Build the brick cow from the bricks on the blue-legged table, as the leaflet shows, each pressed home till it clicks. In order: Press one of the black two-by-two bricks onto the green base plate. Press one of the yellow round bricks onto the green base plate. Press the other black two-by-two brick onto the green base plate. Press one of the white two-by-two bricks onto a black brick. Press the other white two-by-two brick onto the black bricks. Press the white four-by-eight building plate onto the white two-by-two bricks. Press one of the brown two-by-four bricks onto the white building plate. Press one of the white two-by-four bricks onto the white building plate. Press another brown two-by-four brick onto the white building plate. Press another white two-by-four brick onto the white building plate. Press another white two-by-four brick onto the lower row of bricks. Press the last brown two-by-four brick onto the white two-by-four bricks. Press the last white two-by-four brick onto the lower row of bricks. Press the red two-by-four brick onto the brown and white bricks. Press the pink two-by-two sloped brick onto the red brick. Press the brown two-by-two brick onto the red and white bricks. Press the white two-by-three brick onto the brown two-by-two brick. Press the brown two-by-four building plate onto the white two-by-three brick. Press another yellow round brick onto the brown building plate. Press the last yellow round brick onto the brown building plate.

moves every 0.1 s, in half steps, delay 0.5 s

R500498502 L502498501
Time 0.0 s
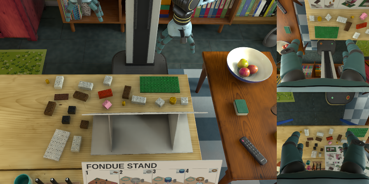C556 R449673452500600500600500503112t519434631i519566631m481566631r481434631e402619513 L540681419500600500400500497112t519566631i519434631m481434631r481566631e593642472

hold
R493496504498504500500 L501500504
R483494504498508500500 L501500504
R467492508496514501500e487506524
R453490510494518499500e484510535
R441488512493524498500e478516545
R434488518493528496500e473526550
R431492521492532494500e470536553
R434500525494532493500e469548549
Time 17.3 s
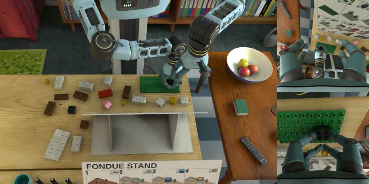C556 R544746421500598480600500500025t518480630i519521630m481505626r481495626e469681419 L550683384500600501403500477093t519554631i519445631m481445631r481555631e592643446

R379442469500586500500m500510503r500490503 L489620534510498502500t500489500i500512500m500512500r500488500
R356462462500614502500m500506502r500494502 L454610552510498502500t500495500i500510500m500510500r500489500
R346478459500630502500m500504501r500496501e387504487 L433596561510500502500t500496500i500505500m500505500r500495500
R342490459500636502500e382488491 L425584563510500504500t500496499i500505499m500505499r500496499
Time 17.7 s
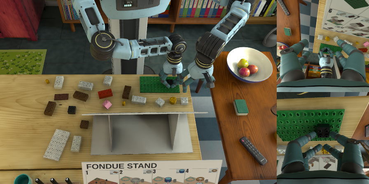C556 R543742421500598479600500500035t518474630i519526630m481511626r481489626e468678417 L559701388498600506403500477068t519541631i519457631m481457631r481543631e600651450

R342496457500640502500e374484499 L428574559510500504500t500488497i500515496m500515496r500485496
R342498457500640502500 L444564546508500504500t500499500i500502500m500502500r500498500
R342500457502642502500 L461552534506500502500t500503501
R340500459502642504500 L477532519504500502500
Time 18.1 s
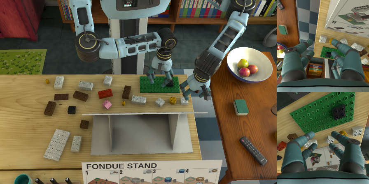C556 R525732416493598481591499459040t518472631i519528631m481526631r481475631e454676413 L560722393497599512403500477043t519528631i519469631m481469631r481530631e602660451

R340500459502642504500 L488518511
R340502459500640504500 L496508504
R340502459500640504500e381478571 Lr500501500
R342506459500640502500e391470577 L500502502
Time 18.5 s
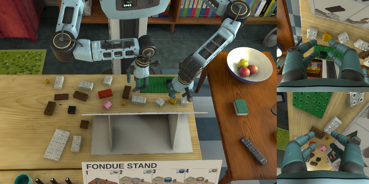C556 R499730409482598493533499406039t518472631i519528631m481528631r481472631e432675412 L548736403496598518403500477025t519520630i519479630m481479630r481521630e600667450

R344512461500636502500
R356522464500624502500
R372530467500606502500
R405538476498572502500
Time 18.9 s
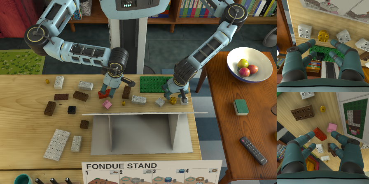C556 R472731402483598510452501412039t518472631i519528631m481528631r481472631e409675421 L545740406495598520403500477036t519526631i519474631m481474631r481526631e598669450

R435540485498540502500
R466532493
R486518499
R496508502
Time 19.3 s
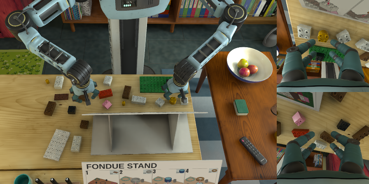C556 R446733395496598521403501474039t518472631i519528631m481528631r481472631e391670434 L545741406495598520403500477036t519526631i519474631m481474631r481526631e598669450

R500504502
hold
hold
hold
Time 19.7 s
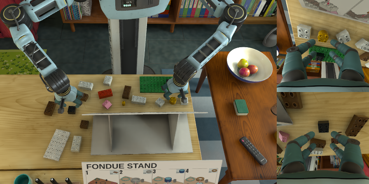C556 R432739391502598521400501507039t518472631i519528631m481528631r481472631e387669440 L545741406495598520403500477036t519526631i519474631m481474631r481526631e598669450

hold
hold
R504498504 L502498504
hold
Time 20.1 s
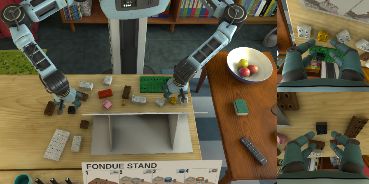C556 R431741391502598521400500507039t518472631i519528631m481528631r481472631e387669440 L545741406495598520403500477036t519526631i519474631m481474631r481526631e598669450

R504498504 L502498504
hold
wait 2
L502504504500522500500
L504508504500540500500
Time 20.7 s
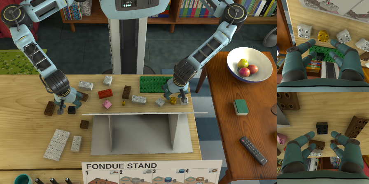C556 R432741391502598521400500507039t518472631i519528631m481528631r481472631e387669440 L545741406495598520403500477036t519526631i519474631m481474631r481526631e598669450

L504516504500538500500
L504522504
L502526504
L502524502
L500518502
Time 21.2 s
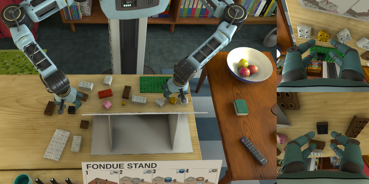C556 R432741391502598521400500507039t518472631i519528631m481528631r481472631e387669440 L545741406496598520401500483036t519526631i519474631m481474631r481526631e598669450

L500510502t500495500i500505500m500505500r500495500
hold
Lt500495500i500505500m500505500r500495500
L502500502t500496499i500506499m500506499r500495499
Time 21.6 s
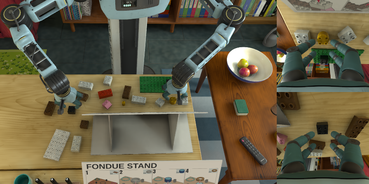C556 R432741391502598521400500507039t518472631i519528631m481528631r481472631e387669440 L546745406499598521400500496036t519526631i519474631m481474631r481526631e597671449

Lt500494498i500510497m500509497r500491497
Lt500494498i500511497m500509497r500491497
L502498502t500493498i500512497m500508498r500492498
L502490502
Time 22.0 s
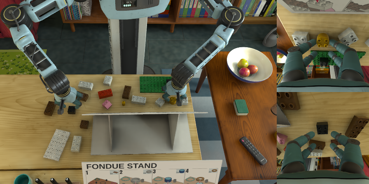C556 R432741391502598521400500507039t518472631i519528631m481528631r481472631e387669440 L546747406499598521400500496030t519523631i519477631m481477631r481523631e596672449

L500478506t500493498
L495454516m500501500
L487432533500502500500
L475430561e524462511
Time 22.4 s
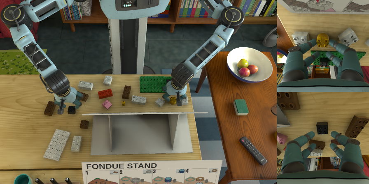C556 R432741391502598521400500507039t518472631i519528631m481528631r481472631e387669440 L546747406499598521400500496027t519521631i519478631m481486629r481515629e596672449

L462444590e527470515
L455466610
L451488618502502500500
L455512610
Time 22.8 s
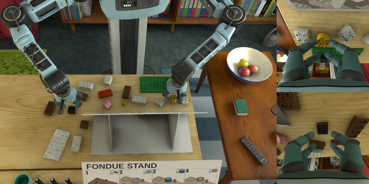C556 R432741391502598521400500507039t518472631i519528631m481528631r481472631e387669440 L545742407499598521400500496027t519521631i519478631m481489628r481511628e597670449

L460532596
L473544569
L484546543502502502500
L493536520
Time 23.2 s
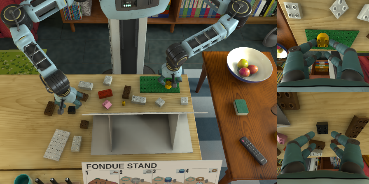C556 R432741391502598521400500507039t518472631i519528631m481528631r481472631e387669440 L539733422500598520400500497027t519521631i519478631m481489628r481511628e602665452

L498522508
L500510504
L500504504
hold
